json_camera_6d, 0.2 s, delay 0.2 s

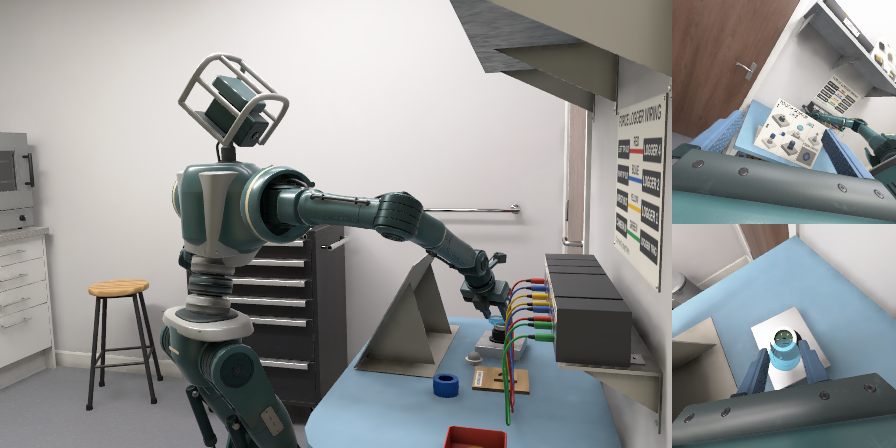R 409 232 1508, 44 69 58, 77 5 -64, 41. L -128 -103 1972, 90 10 -42, -39 -25 -89, 110. Base. Camera 528, -3 -99 -12
{"right": {"position": [0.409, 0.232, 1.508], "rotation": [0.469, -0.726, 0.503, 0.767, 0.053, -0.639], "gripper": 0.041}, "left": {"position": [-0.128, -0.103, 1.972], "rotation": [0.191, -0.964, 0.183, -0.390, -0.245, -0.887], "gripper": 0.110}, "base": [0.000, 0.000, 0.000]}

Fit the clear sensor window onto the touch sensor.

{"right": {"position": [0.421, 0.232, 1.521], "rotation": [0.469, -0.726, 0.503, 0.767, 0.053, -0.639], "gripper": 0.037}, "left": {"position": [-0.128, -0.103, 1.972], "rotation": [0.191, -0.964, 0.183, -0.391, -0.245, -0.887], "gripper": 0.110}, "base": [0.000, 0.000, 0.000]}
